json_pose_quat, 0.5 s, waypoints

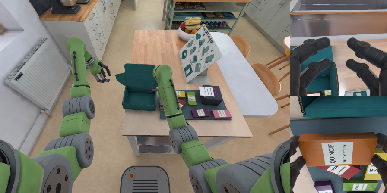R 531 -127 74, 0 -17 -98, 100 -4 1, 104, tips 18 -61 148, 18 59 147, -18 59 147, -18 -61 147. L 660 254 157, 13 -28 -95, 99 0 13, 23, tips 19 19 146, 18 -20 147, -18 -20 147, -18 20 147. Base. Head 0 55. Camera 107 1 734, 57 0 -82, 0 -100 0
{"right": {"position": [0.531, -0.127, 0.074], "rotation": [0.063, 0.720, 0.688, -0.061], "gripper": 0.104, "thumb": [0.018, -0.061, 0.148], "index": [0.018, 0.059, 0.147], "middle": [-0.018, 0.059, 0.147], "ring": [-0.018, -0.061, 0.147]}, "left": {"position": [0.660, 0.254, 0.157], "rotation": [0.147, 0.706, 0.691, -0.053], "gripper": 0.023, "thumb": [0.019, 0.019, 0.146], "index": [0.018, -0.020, 0.147], "middle": [-0.018, -0.020, 0.147], "ring": [-0.018, 0.020, 0.147]}, "base": [0.000, 0.000, 0.000], "head": [-0.001, 0.959]}

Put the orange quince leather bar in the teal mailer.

{"right": {"position": [0.533, -0.121, 0.104], "rotation": [0.063, 0.703, 0.705, -0.062], "gripper": 0.089, "thumb": [0.018, -0.040, 0.149], "index": [0.018, 0.026, 0.146], "middle": [-0.018, 0.024, 0.146], "ring": [-0.018, -0.025, 0.147]}, "left": {"index": [0.018, -0.020, 0.146], "middle": [-0.018, -0.019, 0.146], "ring": [-0.018, 0.020, 0.146]}, "head": [0.002, 0.958]}
